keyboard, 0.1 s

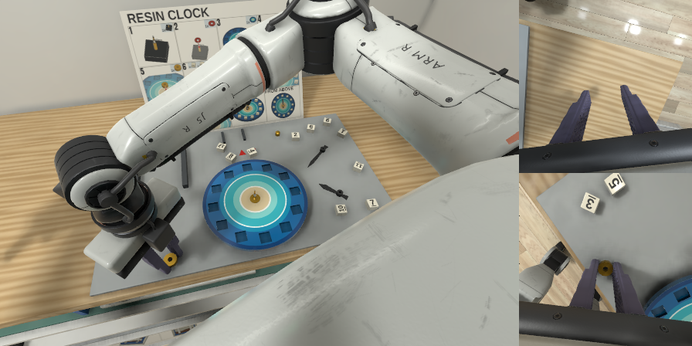R -167 461 159, 0 100 0, 45 0 89, 24. L -498 355 127, 0 100 0, -82 0 -57, 50. Base. Head -32 52. Camera 482, 0 79 62, 100 0 0

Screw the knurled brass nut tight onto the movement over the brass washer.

R> d6 r8 w5 q7 x9
